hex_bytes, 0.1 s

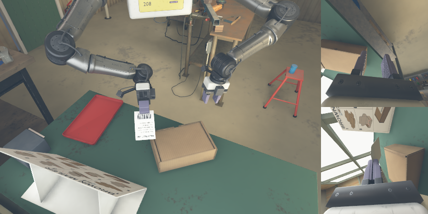R -68 580 573, 8 34 -94, -3 94 34, 0. L 216 615 681, -14 99 -3, 97 14 19, 40. Base. Camera 1605, -1 70 72, 100 1 0

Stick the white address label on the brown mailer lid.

6D97E583F80379A7D8FFF800800800800800800930800800800
